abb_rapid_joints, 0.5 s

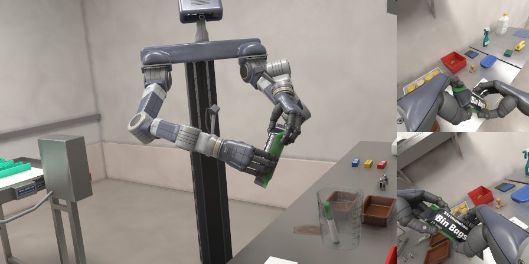R joints 14 61 -59 44 112 -45 1, 660 58 242, -24 87 -43, 97 26 0, 45, tips 15 16 124, 20 75 126, 4 75 126, -12 75 122, -28 72 109. L joints 16 58 -38 79 27 -84 59, 651 96 296, 11 -44 -89, -93 -37 7, 43, tips 15 -18 124, 24 -76 126, 6 -75 125, -9 -41 57, -21 -40 52. Torso joints 755. Camera 1640 -267 531, -97 13 -19, 15 98 -9
T_ROB_R: MoveAbsJ [13.6,60.5,-58.5,43.5,112.3,-45.3,0.9], vmax, fine, tool0;
T_ROB_R: g_MoveTo 44.5;
T_ROB_R: Set_thumb [15.2,15.9,124.5];
T_ROB_R: Set_index [20.1,75.5,125.6];
T_ROB_R: Set_middle [3.6,75.3,125.6];
T_ROB_R: Set_ring [-12.1,74.8,121.6];
T_ROB_R: Set_little [-27.9,71.5,109.4];
T_ROB_L: MoveAbsJ [16.4,58.2,-38.4,79.4,26.7,-84.5,59.5], vmax, fine, tool0;
T_ROB_L: g_MoveTo 43.1;
T_ROB_L: Set_thumb [14.7,-17.6,124.4];
T_ROB_L: Set_index [23.7,-76.3,125.7];
T_ROB_L: Set_middle [6.0,-75.1,125.0];
T_ROB_L: Set_ring [-9.4,-41.1,57.4];
T_ROB_L: Set_little [-21.0,-39.9,52.1];
Set_torso [755.4];

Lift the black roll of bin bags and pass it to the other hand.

T_ROB_R: MoveAbsJ [13.7,60.5,-58.5,43.7,112.4,-45.4,0.8], vmax, fine, tool0;
T_ROB_R: g_MoveTo 50.5;
T_ROB_R: Set_thumb [15.1,12.4,124.8];
T_ROB_R: Set_index [20.0,79.6,125.8];
T_ROB_R: Set_middle [3.7,79.3,125.8];
T_ROB_R: Set_ring [-12.1,78.3,121.6];
T_ROB_R: Set_little [-27.9,75.5,109.4];
T_ROB_L: MoveAbsJ [16.5,58.2,-38.4,79.3,26.8,-84.5,59.4], vmax, fine, tool0;
T_ROB_L: g_MoveTo 28.3;
T_ROB_L: Set_thumb [16.0,-34.6,121.2];
T_ROB_L: Set_index [22.7,-66.6,124.3];
T_ROB_L: Set_middle [6.0,-68.8,123.7];
T_ROB_L: Set_ring [-10.1,-42.6,55.9];
T_ROB_L: Set_little [-21.2,-41.3,50.9];
